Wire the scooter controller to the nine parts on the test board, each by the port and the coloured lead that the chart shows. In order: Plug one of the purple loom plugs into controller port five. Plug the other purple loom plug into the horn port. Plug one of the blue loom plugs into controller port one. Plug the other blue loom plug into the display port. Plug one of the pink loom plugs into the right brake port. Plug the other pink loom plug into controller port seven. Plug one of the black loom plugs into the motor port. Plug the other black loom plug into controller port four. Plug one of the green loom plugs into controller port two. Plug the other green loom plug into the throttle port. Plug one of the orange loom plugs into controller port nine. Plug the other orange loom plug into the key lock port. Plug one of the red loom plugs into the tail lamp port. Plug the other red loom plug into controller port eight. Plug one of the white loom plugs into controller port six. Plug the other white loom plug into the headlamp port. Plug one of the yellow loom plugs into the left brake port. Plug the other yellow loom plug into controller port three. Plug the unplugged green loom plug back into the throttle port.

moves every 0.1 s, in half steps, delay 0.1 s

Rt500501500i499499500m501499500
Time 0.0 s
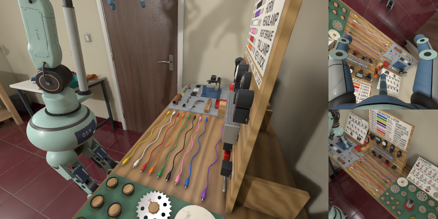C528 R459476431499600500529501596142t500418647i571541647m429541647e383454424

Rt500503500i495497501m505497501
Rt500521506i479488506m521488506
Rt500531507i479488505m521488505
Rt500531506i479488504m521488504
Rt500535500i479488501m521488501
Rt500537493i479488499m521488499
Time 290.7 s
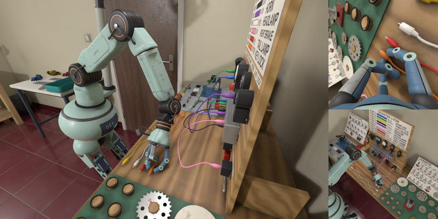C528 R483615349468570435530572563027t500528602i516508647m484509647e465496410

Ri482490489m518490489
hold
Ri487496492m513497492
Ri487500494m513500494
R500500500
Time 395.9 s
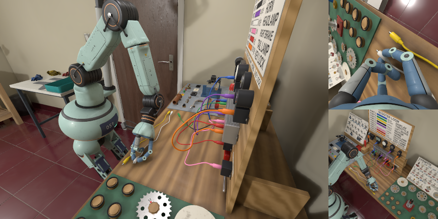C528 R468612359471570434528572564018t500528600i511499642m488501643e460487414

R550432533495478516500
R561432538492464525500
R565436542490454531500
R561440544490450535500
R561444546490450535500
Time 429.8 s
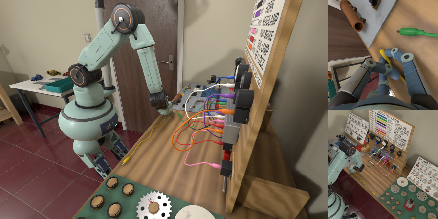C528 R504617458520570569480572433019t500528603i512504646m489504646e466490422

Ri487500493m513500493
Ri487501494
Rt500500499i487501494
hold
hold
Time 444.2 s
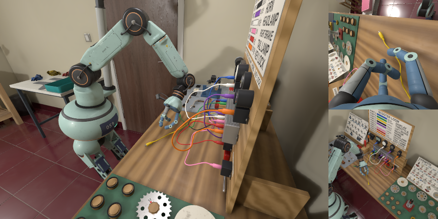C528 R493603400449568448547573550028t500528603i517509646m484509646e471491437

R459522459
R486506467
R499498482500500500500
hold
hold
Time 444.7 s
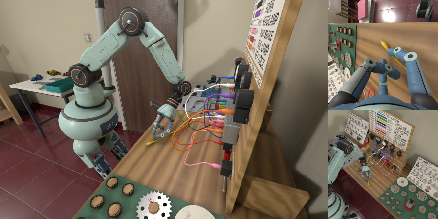C528 R485607392446570453553572546028t500528603i517509646m484509646e470492430

hold
R489504491500498500500
R477508484500496500500
R473512482500496500500
R475514484500496500500
R479518485500496500500
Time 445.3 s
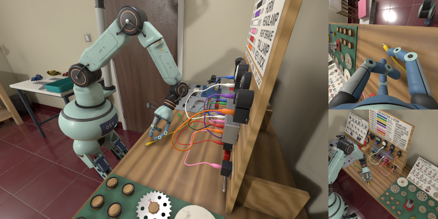C528 R481608389447570452551572547028t500528603i517509646m484509646e469491428

R481520489500496500500
R490522495
R498522498
R500520500
R500516500
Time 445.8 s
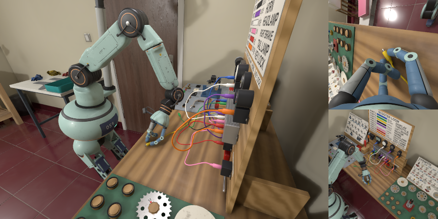C528 R478614387448570450550572548028t500528603i517509646m484509646e470493426

R500510500
Ri500504502m499504502
Ri501508503m499508503
Ri501511503m499511503
Ri489502501m511502501
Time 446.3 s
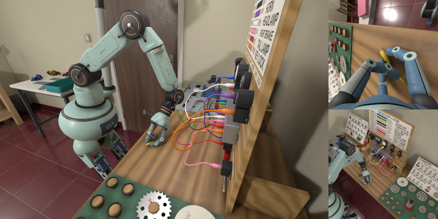C528 R478615387449570450550572548026t500528603i516506646m484506646e471495426

Ri480494489m520494489
Ri481494489m519494489
Ri486498491m514498491
Ri486501493m513500493
Rm513501494
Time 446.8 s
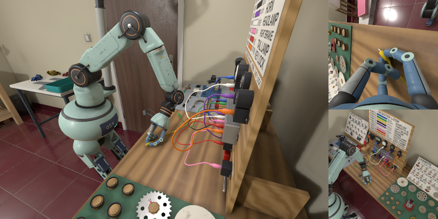C528 R478616387448570450550572548019t500528603i512503644m489503644e471495426

Ri487501494
hold
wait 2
Rt500500499i482493488m518492488
hold
Rt500501500
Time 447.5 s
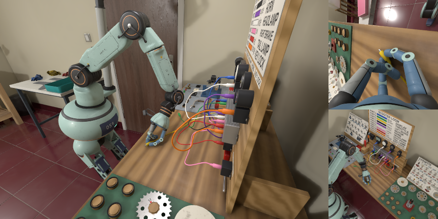C528 R478616387448570450550572548019t500528602i512502644m489502643e471495426

Rt500500501i482497491m517497491
Ri482499491m516499492
hold
Rt500500499
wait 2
R506486504
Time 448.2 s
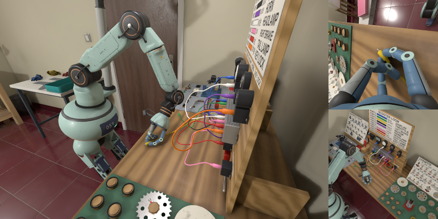C528 R478616387448570450550572548018t500528602i512500643m489500642e471495426

R513470507
R525452512500494504500
R535436516499484510500
R545432519499470520500
R554432522498456530500
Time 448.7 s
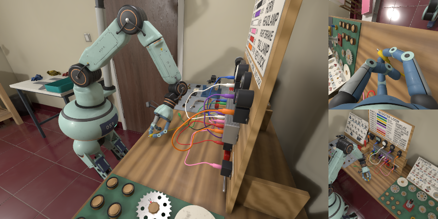C528 R484604389449567446542574552018t500528602i512500643m489500642e468490430

R552444531496446534500
R549456537496444536500
R545462547497442538500
R542466553497442538500
R534468558498444536500
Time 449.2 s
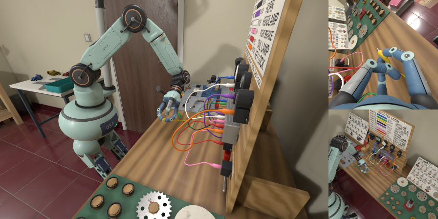C528 R498590399464551422486580559018t500528602i512500643m489500642e469488442

R530466560498444536500
R526462556496444534500
R526460552496444536500
R533458540498446536500
R542460525498448534500
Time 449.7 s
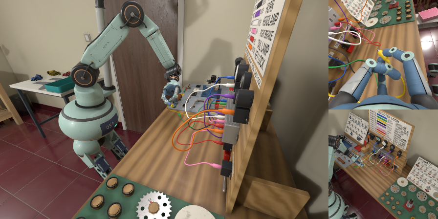C528 R508579414494542409433566535018t500528602i512500643m489500642e464483454

R552468504498446532500
R563476488498444534500
R576484471498446534500
R585490460498452530500
R593494456499466520500
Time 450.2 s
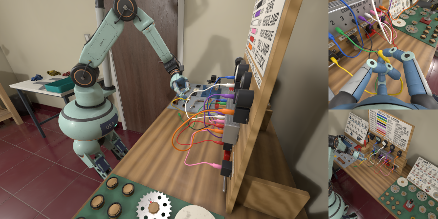C528 R526572412524544413408539494018t500528602i512500643m489500642e458477452

R593498456501482510500
R585500460500492502500
R576502461
R556504464
R542506465
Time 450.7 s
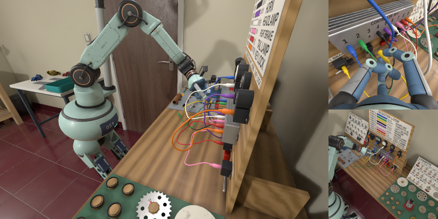C528 R548572401531546417407532483018t500528602i512500643m489500642e464483446

R530504472
R523502480
R513502487
R504502494500498500500
hold
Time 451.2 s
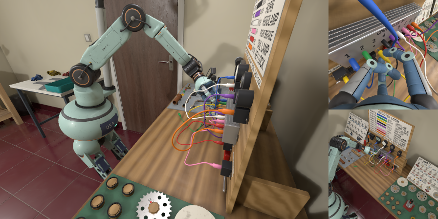C528 R554573395531546417407532482018t500528602i512500643m489501643e468488443

hold
R502500500
hold
hold
hold
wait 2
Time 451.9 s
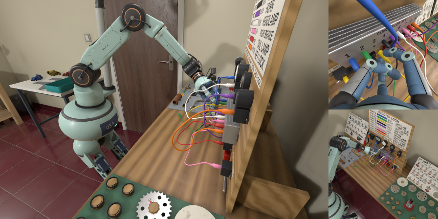C528 R554572395532546417407532482018t500528602i512500643m489501643e468487443

R510502495500502498500
R518506493
R519506491500502498500
R516506493
R512502495
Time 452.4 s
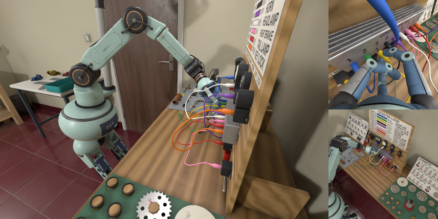C528 R557573394531545417407533483018t500528602i512500643m489502643e470490443

R510500497
R508500497
hold
hold
hold
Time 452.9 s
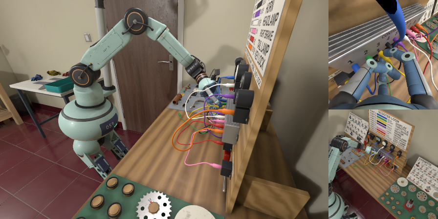C528 R558573393531545417407533483019t500528602i512502643m489504643e471491443

hold
R502500500
R496500502
R490502505
R488502505
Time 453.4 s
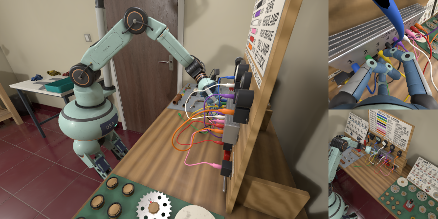C528 R557573394532545417407533483019t500528602i512501643m489503643e470490443

hold
R498500500
hold
hold
hold
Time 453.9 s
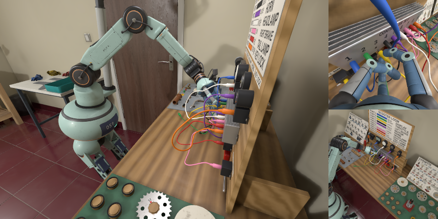C528 R556574394532545417407533483018t500528602i512501643m489502643e470489443

hold
R500500500
R502498500
R504496500500502500500
R506496498
R510500495500502500500
R512502493
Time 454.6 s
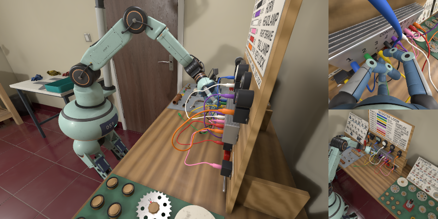C528 R557573394531545416407533484019t500528602i512501643m489502643e470490443

R512502495
R508500497
R506500498
hold
hold
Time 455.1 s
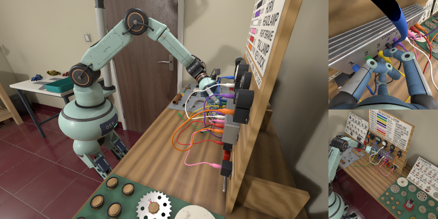C528 R558573393530545416407533484019t500528602i512501643m489503643e471491443

hold
hold
hold
R504500500498498496500
R504500500498496494500
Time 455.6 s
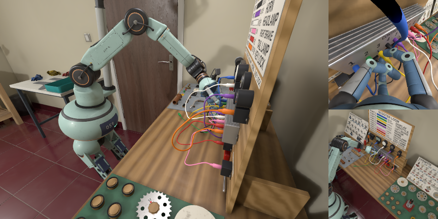C528 R558573393530545416407533484019t500528602i512501643m489503643e471491443

R506500498498496496500
R508500497
R510500497
R510500497
R510500495
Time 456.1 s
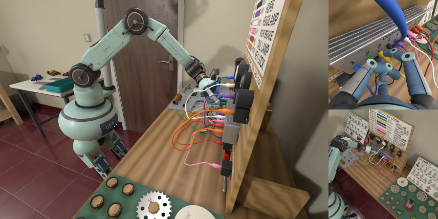C528 R559573393533543416408535482019t500528602i511502643m489504643e471491443

hold
hold
hold
hold
Rt500500501i508505499m492505499
hold
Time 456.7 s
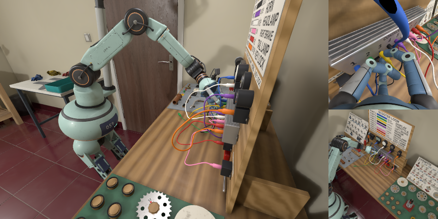C528 R559573393533543416408535482019t500528602i512503643m489505643e471491443

Ri509504499m491504499
Rt500500499i509505500m491504500
Rt500500498i502503503m498501503
Ri498502503m502500503
Ri494500503m505498503
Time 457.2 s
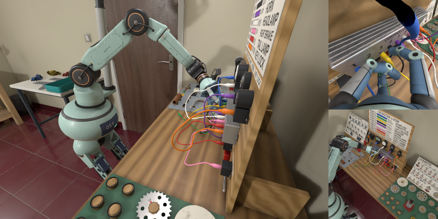C528 R560573393533543416408535482035t500528601i522510643m479511644e471491443

Ri496500502m504498502
Rt500500501
Rt500500502i499500501
hold
hold
R483498509498492494500
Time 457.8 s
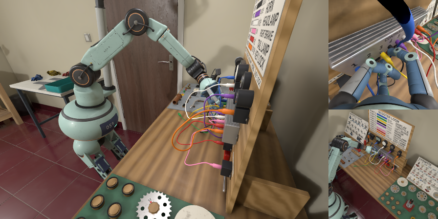C528 R560573393533543416408535482029t500529602i517509646m483510647e471492443

R467498516497486490500
R475498512500490494500
R490500503500496498500
hold
hold
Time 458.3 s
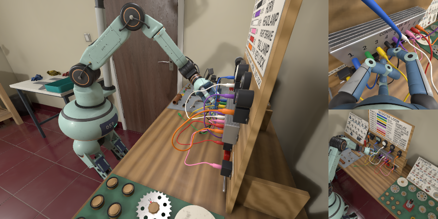C528 R555572395541540418412539475029t500529603i517509646m483509646e467487443

hold
Ri492495501m508495501
Ri482490490m518490490
Ri482490490m518490490
Ri482490488m518490488
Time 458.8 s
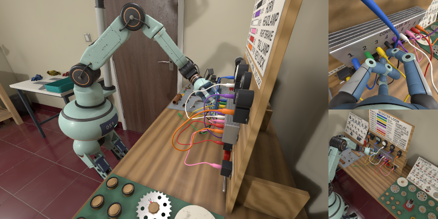C528 R556572395541540418412539475019t500529602i511506646m489506646e467487443

Ri482494488m518494488
Ri480496488m520496488
hold
Rt500500498m519497488
Ri481497488
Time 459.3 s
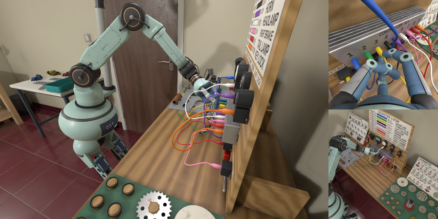C528 R555572395541540418412539475015t500528603i509501643m491501643e467487443

hold
hold
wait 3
R506504496
R511506489
R517504489
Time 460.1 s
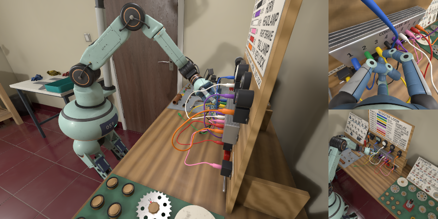C528 R555573395541540418412539475015t500528601i509501643m491501643e468487443

R521502491
R525502490
R523502490
R522498495t500500501
R520498495
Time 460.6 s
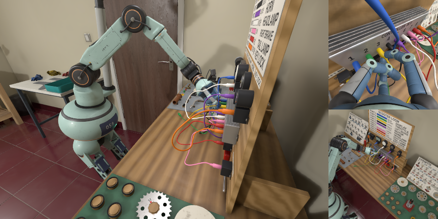C528 R558573394541540418411539475018t500528601i509506643m491506643e469489442

R516500493t500500502
R512500493
R498504496
R486508499
R486506499
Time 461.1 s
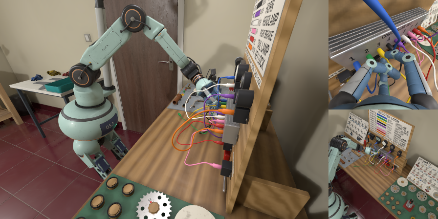C528 R557573394541540418411539475017t500528603i509506643m491506643e469488442

Rt500500498
Ri481498489m519498489
Ri481499490
Ri500502499m499502499
Rt500500501i508505499m492505499
Rt500500502i508505499m492505499
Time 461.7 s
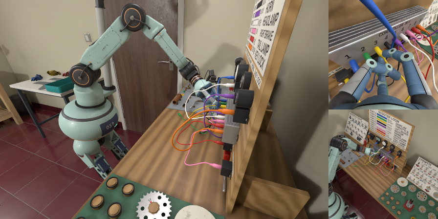C528 R556573394541540418412539475016t500529601i510501642m490501642e468487442

Ri509505499m491505499
Ri508506503m492506503
Ri503504504m497504504
Rt500500499i498503504m502502504
Rt500499498i497501503m503501503
